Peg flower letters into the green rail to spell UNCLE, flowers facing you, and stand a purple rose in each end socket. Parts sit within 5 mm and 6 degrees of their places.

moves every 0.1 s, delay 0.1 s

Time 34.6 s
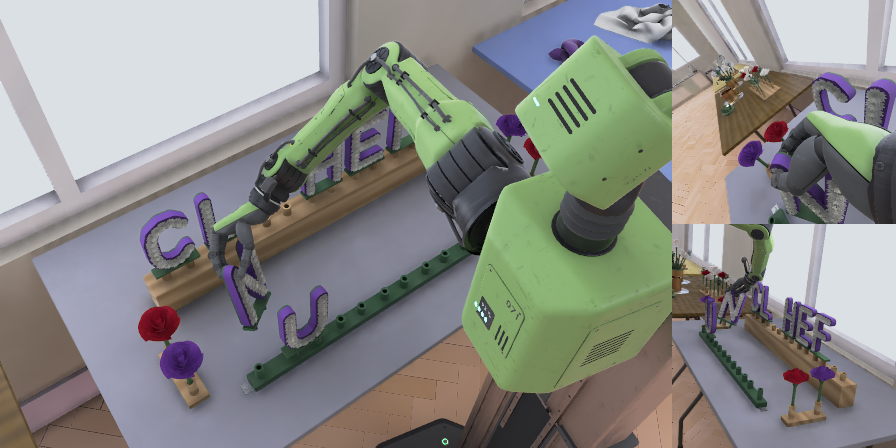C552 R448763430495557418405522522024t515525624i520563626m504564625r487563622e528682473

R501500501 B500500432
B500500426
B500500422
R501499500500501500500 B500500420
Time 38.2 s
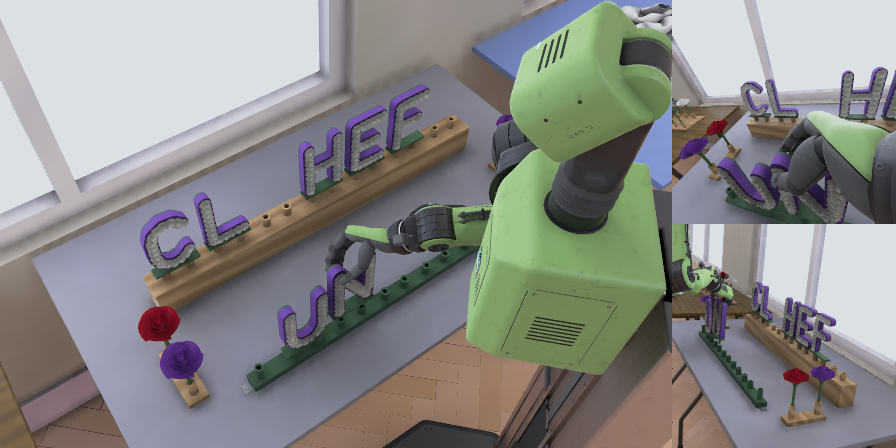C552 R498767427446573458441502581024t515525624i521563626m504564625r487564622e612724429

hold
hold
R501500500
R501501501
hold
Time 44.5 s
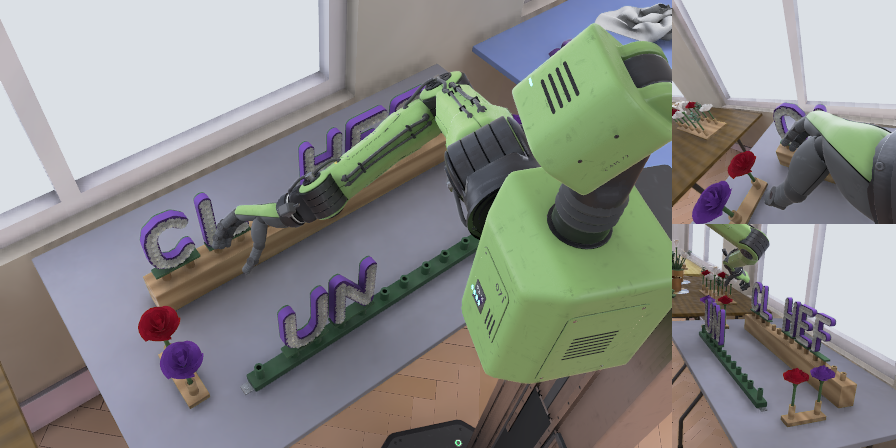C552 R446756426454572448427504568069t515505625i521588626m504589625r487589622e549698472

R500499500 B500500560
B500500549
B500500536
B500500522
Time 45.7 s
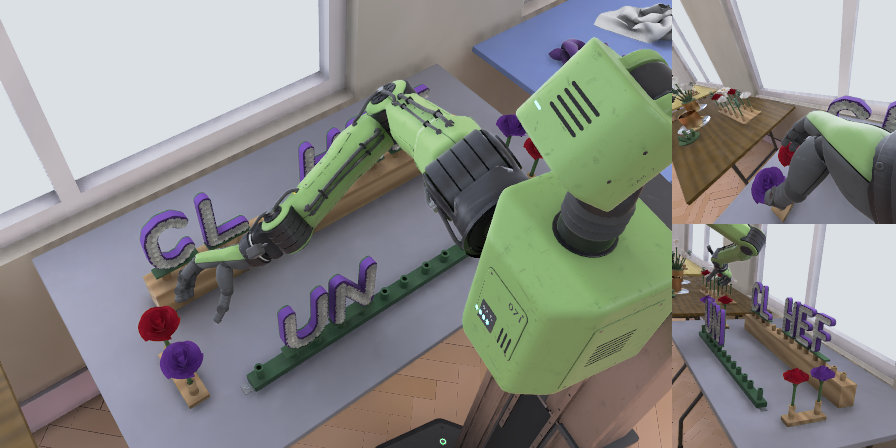C552 R434755402465572440416504554069t515505625i521588626m504589625r487589622e524696465

R476489523502505502500
R469485530502507502500
R465482535502509502500
R466482538502509503500
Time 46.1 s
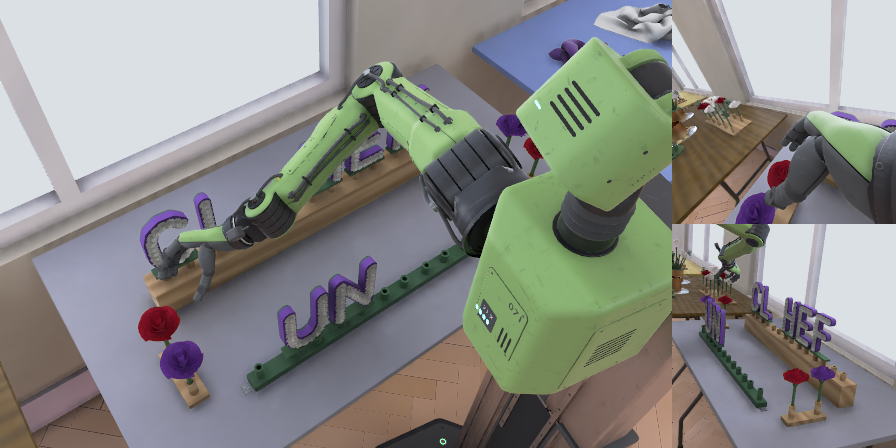C552 R422749414458572446421500562069t515505625i521588626m504589625r487589622e515685467

R468484539502509503500
R470485541502509503500
R472487543502509503500
R475489543501509502500
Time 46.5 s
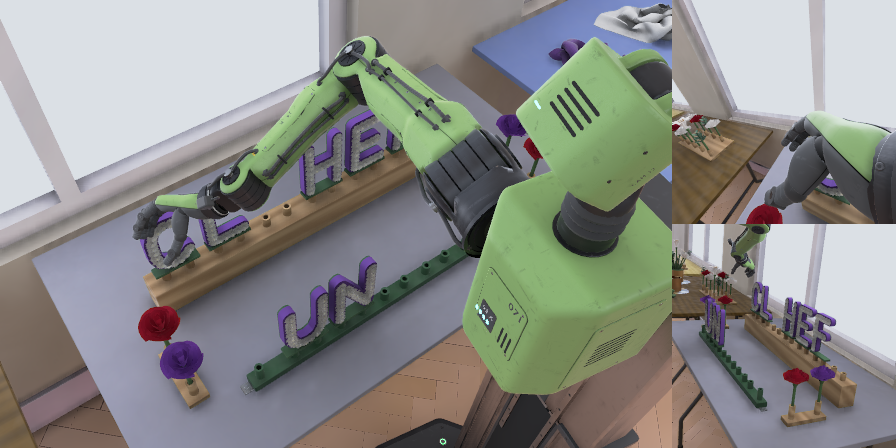C552 R410743432449572453430496571069t515505625i521588626m504589625r487589622e508675467

R482493536500507502500
R489497527500505501500
R496500514
R500500505500502500500
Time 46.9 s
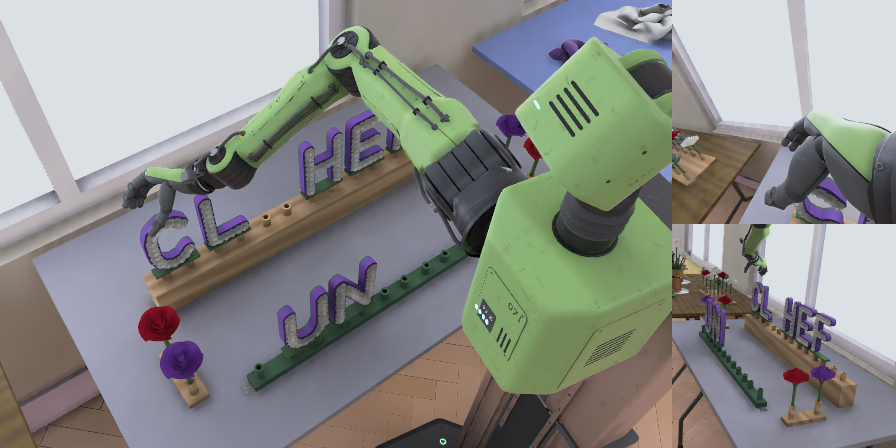C552 R404742443444571457435495576069t515505625i521588626m504589625r487589622e506672467

hold
hold
hold
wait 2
R500499499
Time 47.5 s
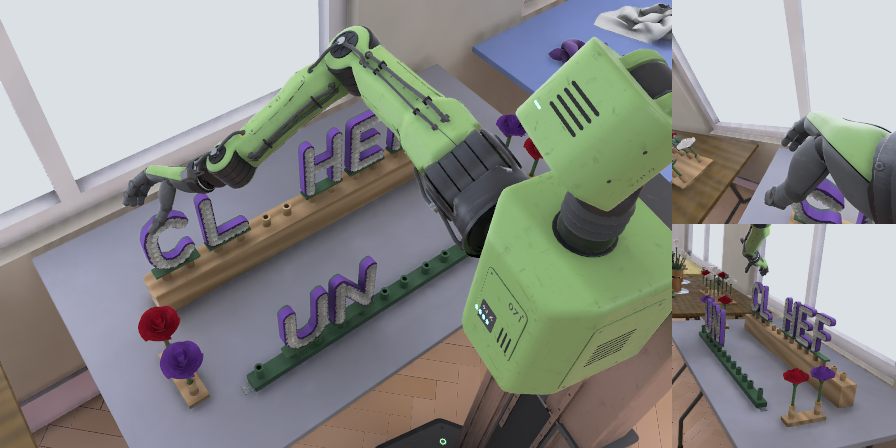C552 R404742444444571458436495577069t515505625i521588626m504589625r487589622e506671467

hold
hold
hold
R500505508500501500500t500504500i500496500m500495500r500496500
R501512517499503500500
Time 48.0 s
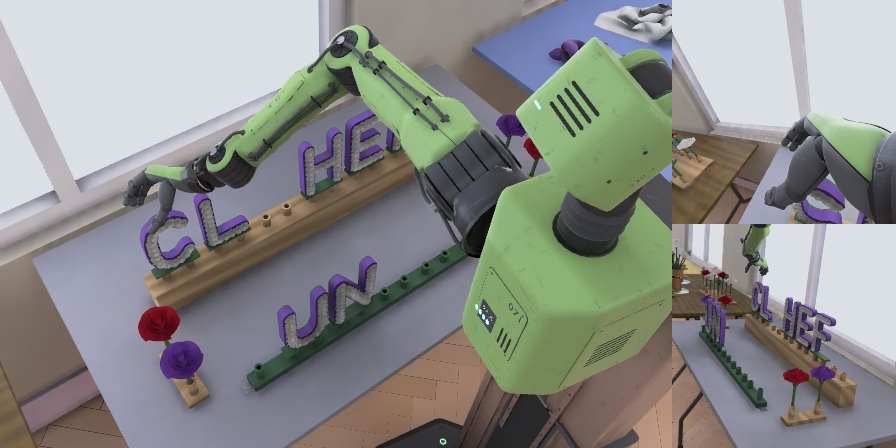C552 R404741444444571458436495577069t515505625i521588626m504588625r487589622e506671467

R506522522498505500500t500504500i500495500m500495500
R510529520497505499500t500504500i500495500m500495500r500495500
R511529513497504499500t500504500i500495500m500495500
R509523506498503499500t500504500i500495500m500495500r500495500
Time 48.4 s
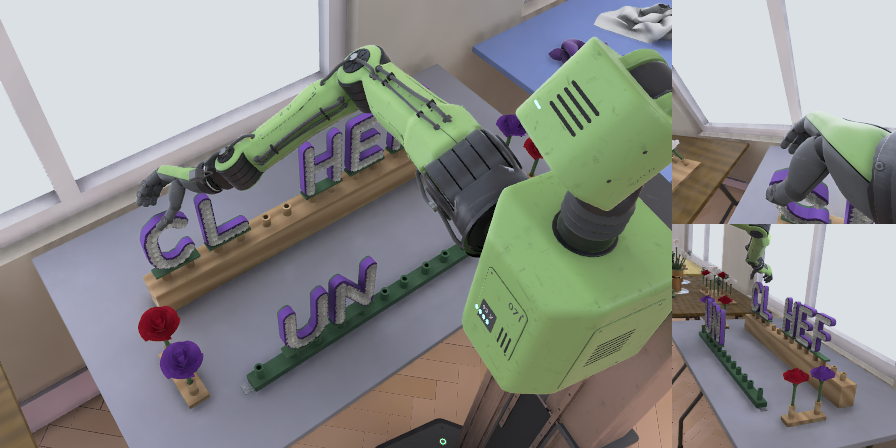C552 R407751452442570459441498580057t515510625i521582626m504582625r488583622e511681467

R507516501t500504500i500495500m500495500r500495500
R505511500500501499500t500504500i500495500m500495500r500495500
Rt500504500i500495500m500495500r500495499
R501501500t500504500i500494500m500495500r500494499
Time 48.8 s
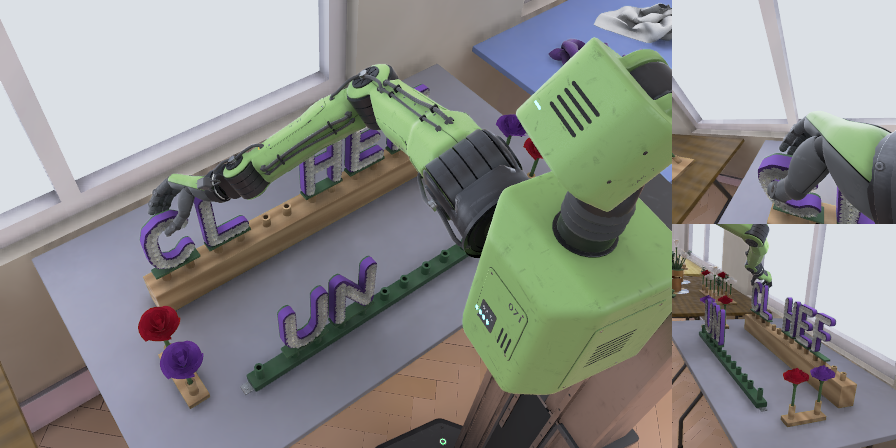C552 R410757453442570459442500582045t515515625i521575626m504575625r488577622e515690466

Rt500504500i500494500m500495500r500494500
Rt500505500i500494500m500495500
Rt500505500i500494500m500495500r500495500
Rt500505500i500494500m500495500r500495500
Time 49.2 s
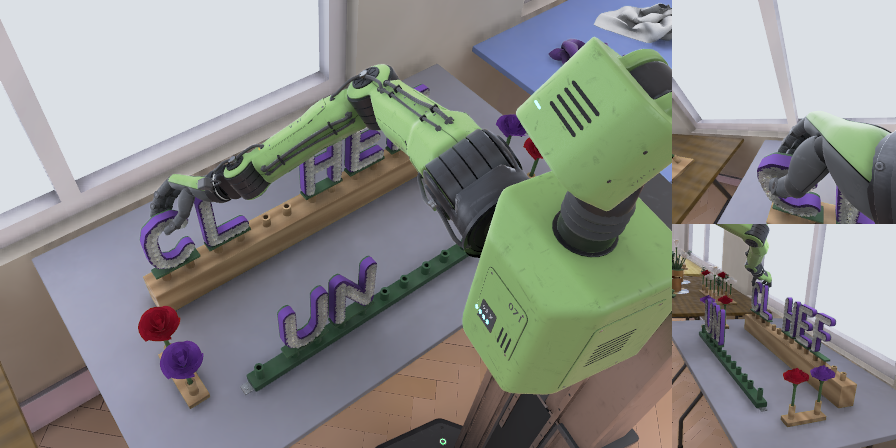C552 R410757453442570459442500582034t515520625i521569626m504569625r488571622e515689466

R500500500t500505500i500494500m500495500r500495500
Rt500505500i500494500m500495500r500495500
Rt499500500i500499500m500495500r500495500
Rt500508498i500495498m500498499r500493500
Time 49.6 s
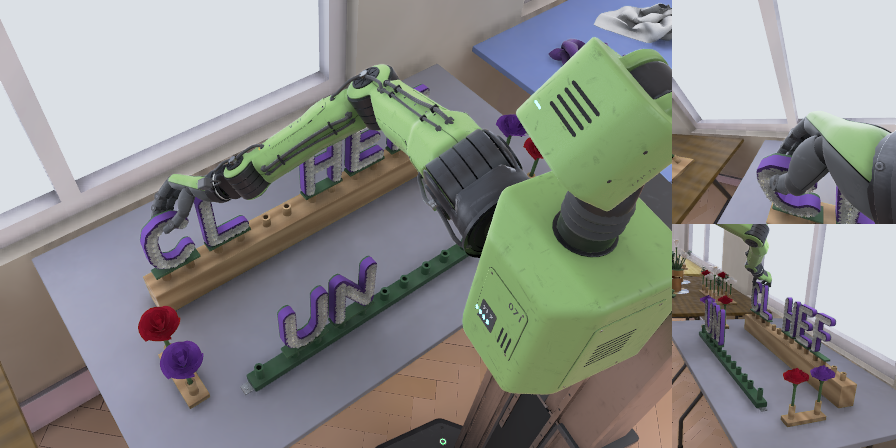C552 R410757453442570459442500582027t515522625i521564626m504564626r488565622e515689466

Rt501522494i499489496m500496498
Rt503534489i499483494m500494497r500496498
Rt503535487i499482493m500492496r501494498
Rt503535487i499481493m501491496
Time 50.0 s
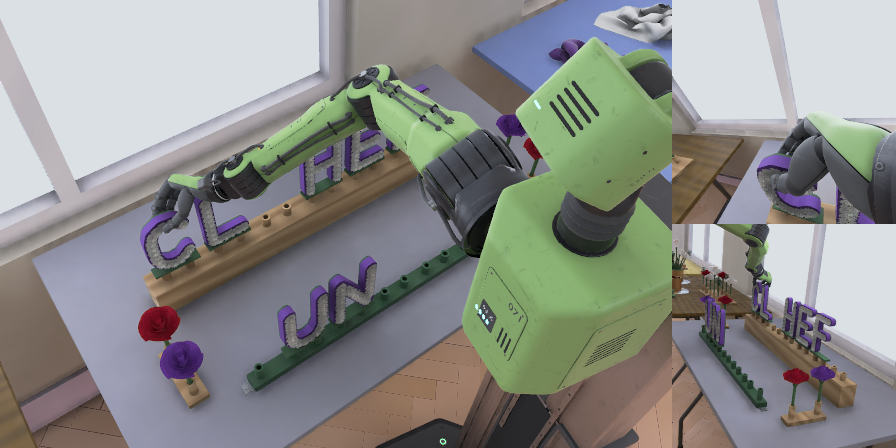C552 R410757453442571460442499582024t516524625i521563625m504563625r487563622e515690466

Rr501494498
R500496499i499480493
R500492499
R499487499500500499500
R499483499
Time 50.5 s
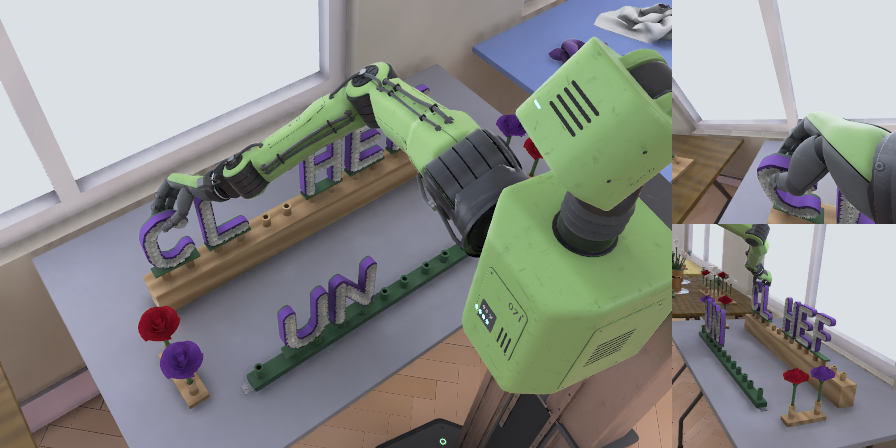C552 R410756453442571460442499582024t516524625i521563626m504563625r488563622e515688466

R499480495501500498500
R501482489501499496500
R509493476501496495500
R520506465501492494500
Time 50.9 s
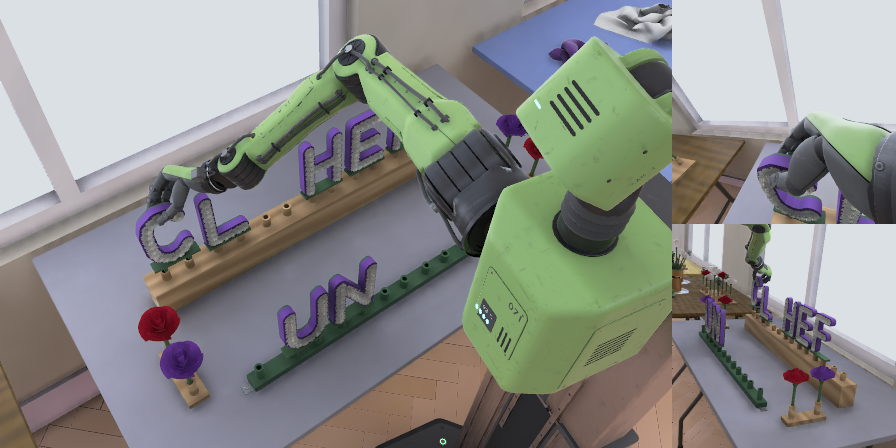C552 R409749450445573460442501581024t517525624i521563626m504563625r488562622e506670467

R529517462501490494500e505504502
R534522466501490494500t501533488
R536524468500490494500
R536522468500490495500
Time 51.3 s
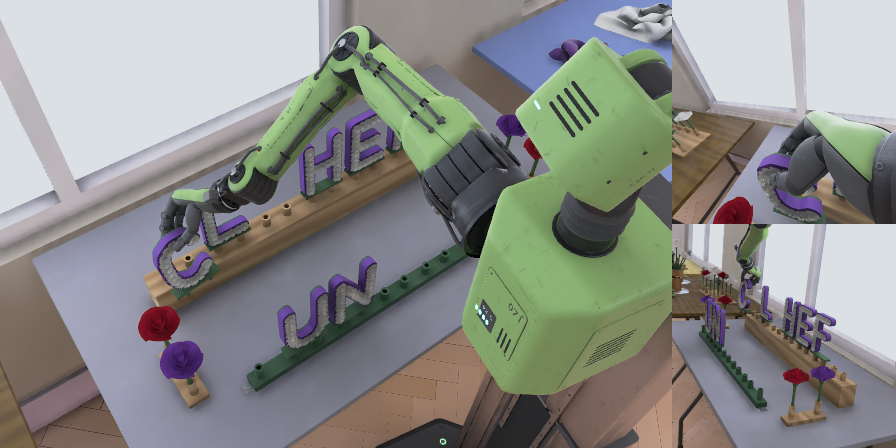C552 R422756435457578454432505573024t517525624i521563626m504563625r488562622e511675468

R535520465499489496500
R534516461497489497500
R531511458496489499500
R528506458496489501500
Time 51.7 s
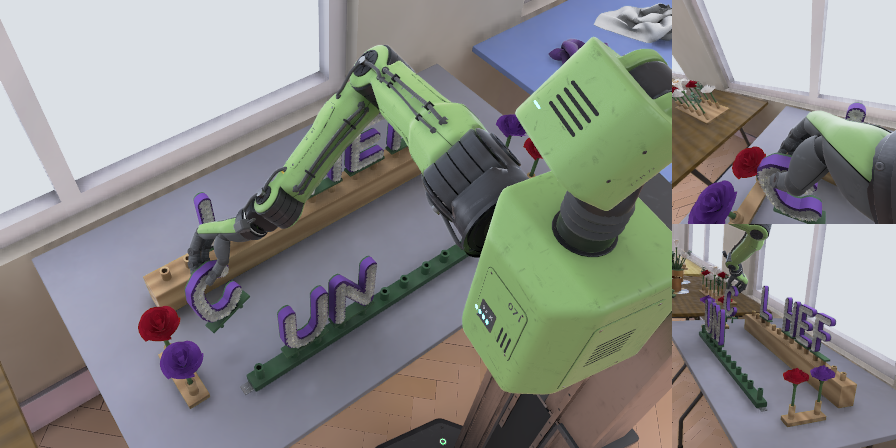C552 R434763422467579448423510563024t517525625i521563626m504563625r488562622e518683469

R522504465497490501500
R515502474497493501500
R507501486
Rt500533487m500492497
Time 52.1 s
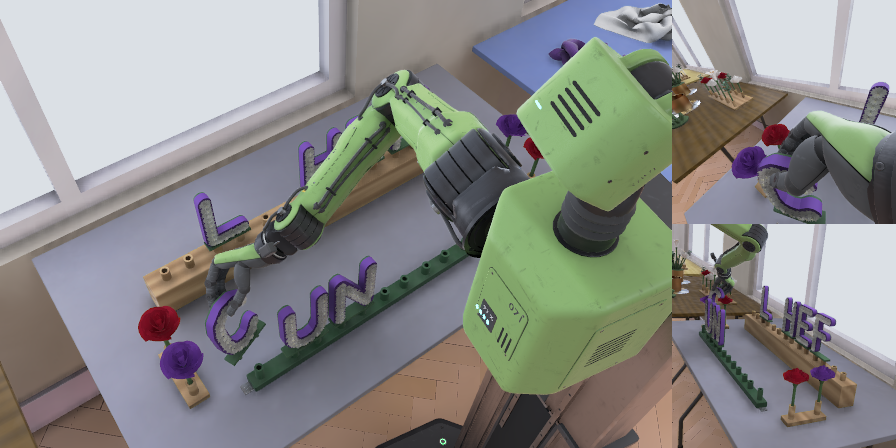C552 R444765407473576441415511552024t517525625i521563626m504563625r488562622e527694466

hold
hold
B498500497
B492500487
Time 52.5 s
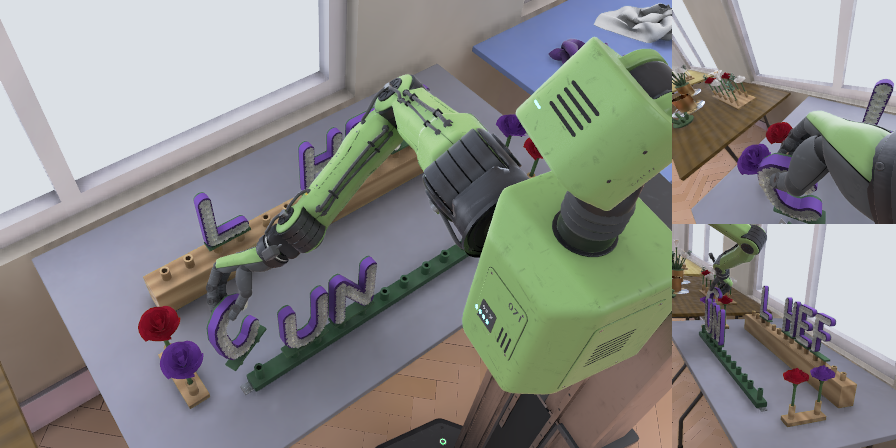C552 R444765406473575440415511552024t516525624i521563626m504563625r488562622e528695466

R501500500 B483500472
R503499502500500500500 B473501457
B465502444
B459502434
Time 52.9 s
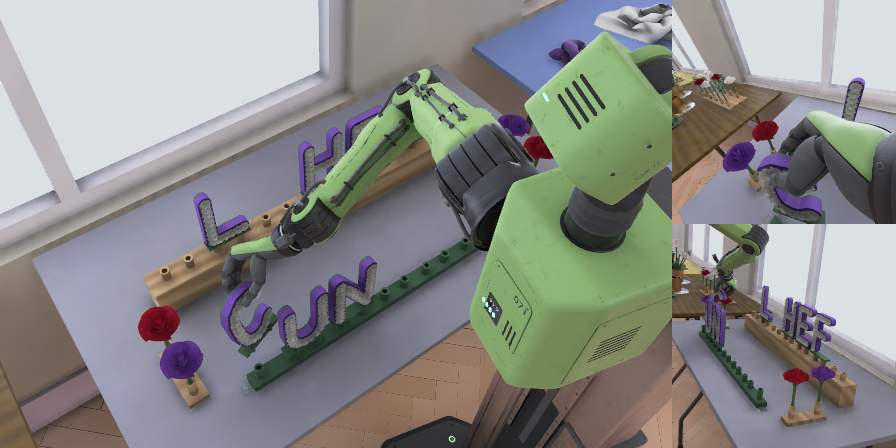C552 R452766416470576442419511557024t516525624i521563626m504563625r488562622e541695471

B455503428
R500500499 B453503423
B452504422
Rt499533488 B453503425
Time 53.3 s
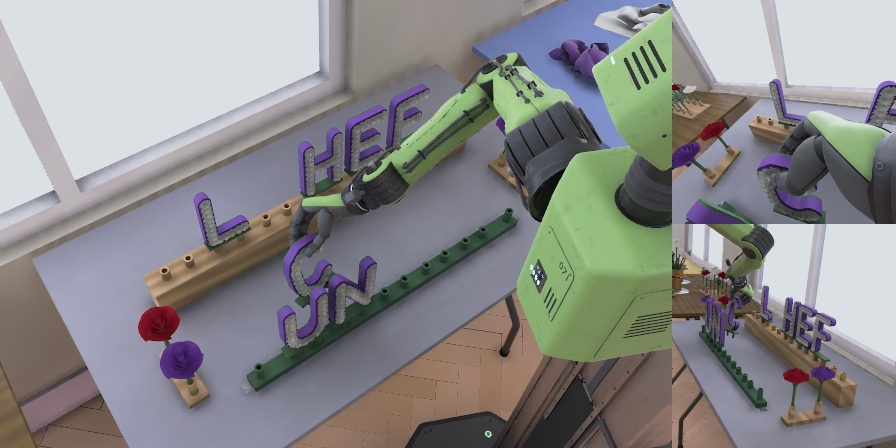C552 R485765446458575449432511572024t516525624i521563626m504563625r488562622e581695481

B456503430
R499499499 B461503438
B468502448
B476501463
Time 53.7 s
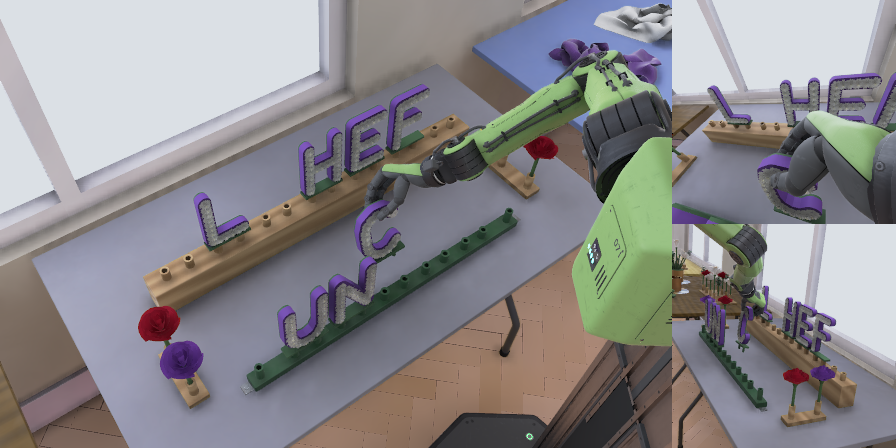C552 R526765469448575460450511586024t515525624i521563626m504563625r488563622e631695482

R497500498 B485501477
hold
hold
hold
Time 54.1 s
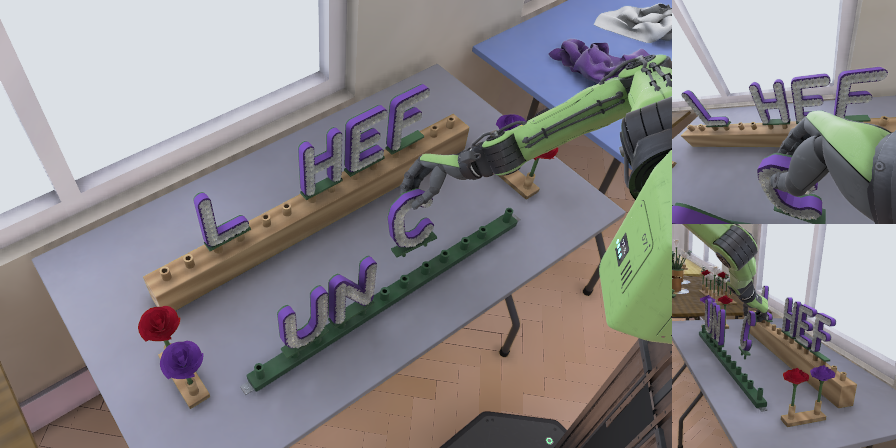C552 R537765473445575463455511589024t515525624i521563626m504563625r488563622e640695481

hold
hold
R501499498
R498500492500498501500
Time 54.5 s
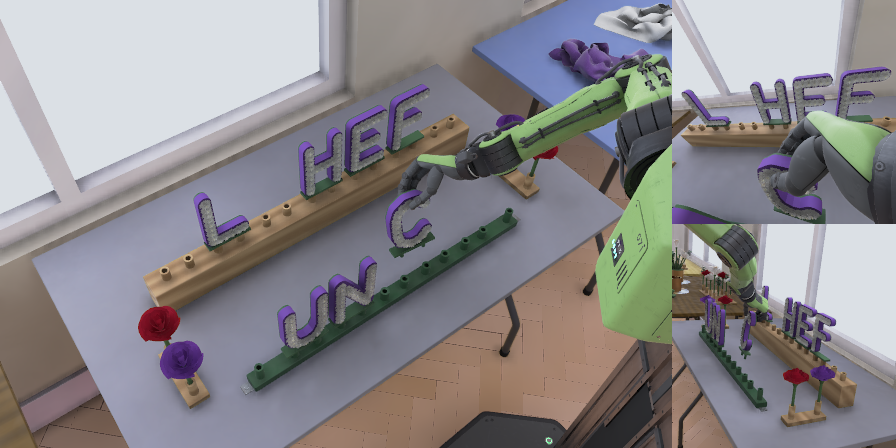C552 R536765473446575463455511589024t515525624i521563626m504563625r488563622e639695481

R495500484500497503500
R493501472501494504500
R492500463502492506500
R492500461502492507500
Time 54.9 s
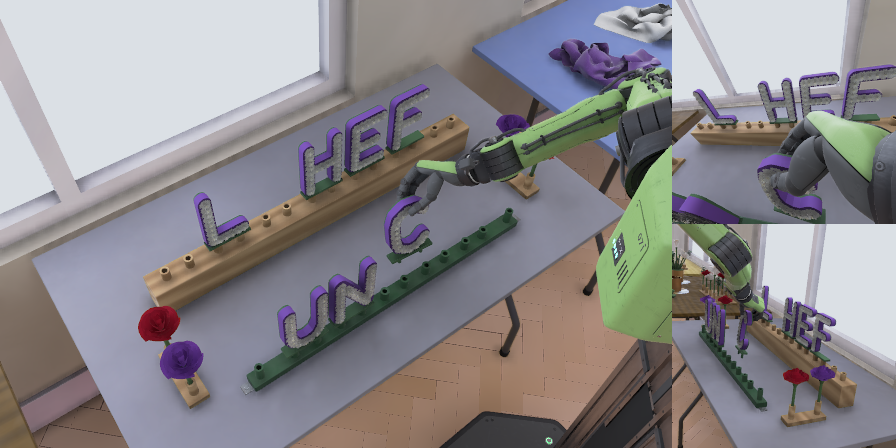C552 R534766465444573461449508586024t515525624i521563626m504563625r488563622e643706472

R493499466502494506500
R494500473502495505500
R495501481501496504500
R498503488
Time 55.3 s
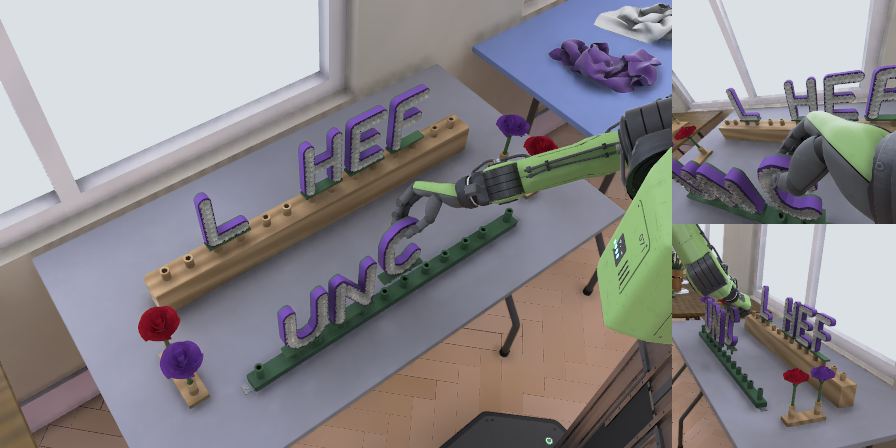C552 R531765452442570458442501581024t515525624i521563626m504563625r488563622e645717461

R500503494500499501500
hold
hold
R500500500
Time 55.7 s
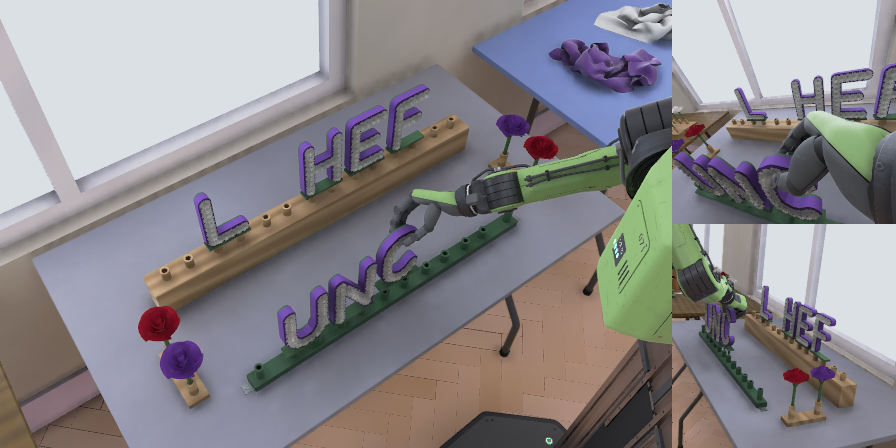C552 R531766450442569457441500581024t515525624i521563626m504563625r488563622e645719458

hold
hold
R500502499
R500504499
R499505499
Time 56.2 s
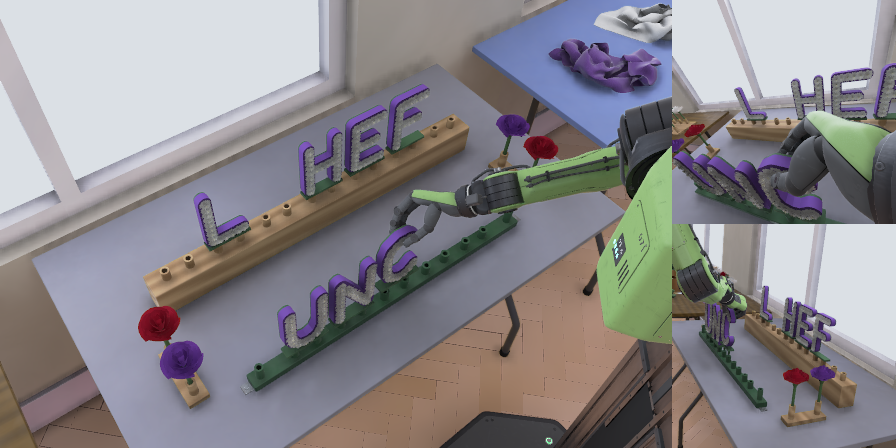C552 R531767450442569457441500581024t515525624i521563626m504563625r488563622e645719458

R500506499500500501500
R500507500
R501507500m500492498r500493497
R501506500
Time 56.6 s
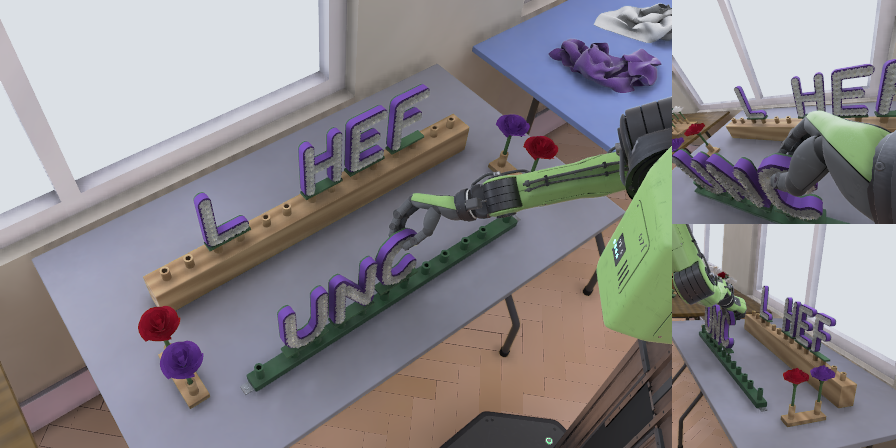C552 R530769450441568457441499580024t515525624i521563626m504563625r488563622e646721456

hold
hold
hold
R501506500t501538484i499477490m501491496
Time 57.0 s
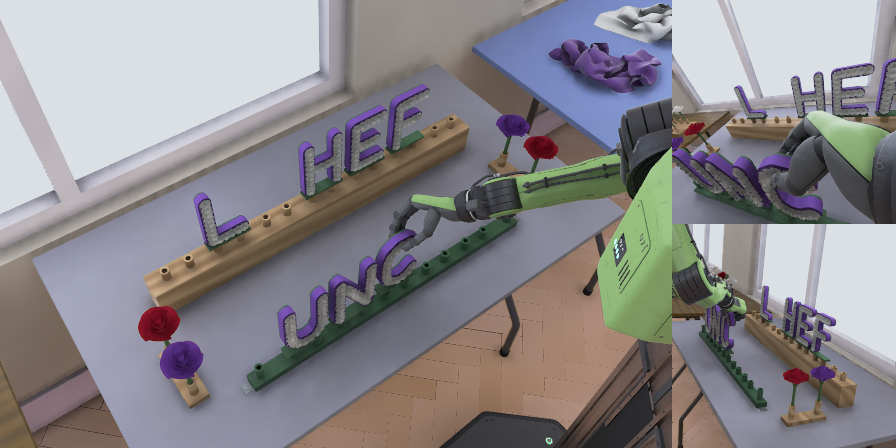C552 R531770449441568457440499580024t515525624i521563626m504563626r487562621e645721455

R501509500500500500500t501539484i499476490
R501512500501499500500
R501513500501499500500r501494498
R502515500500500500500
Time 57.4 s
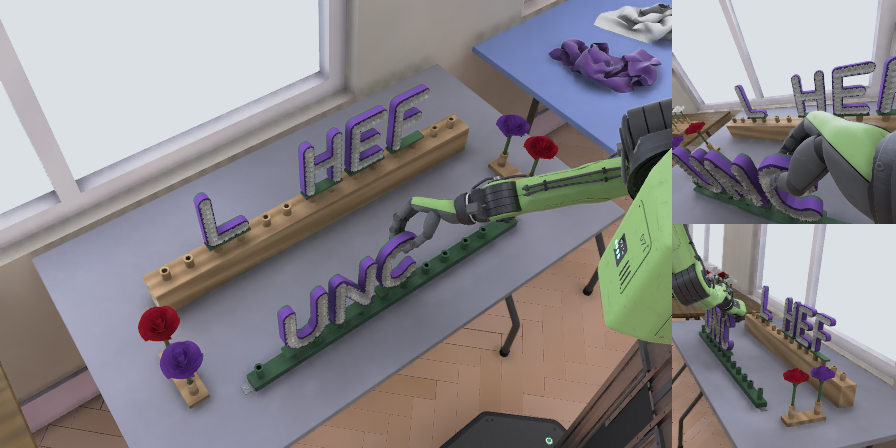C552 R531772449441568457440497580023t516525624i520563626m504563625r487562621e645722453

R502517501
R502513501
Rt504540483m500489495r501496499
hold
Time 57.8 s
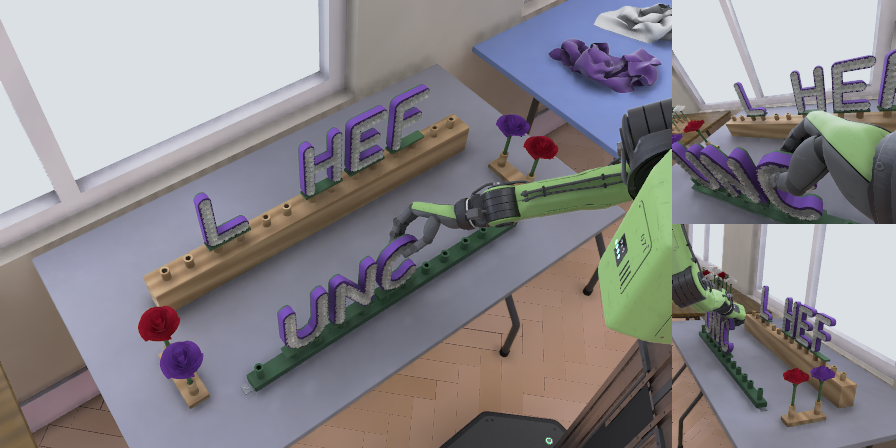C552 R531775449440567457440497580023t517525624i520563626m504563625r488562621e645724451

hold
R501503500500500499500t501521494i500488496m501495498r500498499
R501501499t499500500i500499500m501500500r499500500
R501501498t499498500i500501500m500501500r500501500
R501500498500500500500t499498500i500503500m500503500r500503500
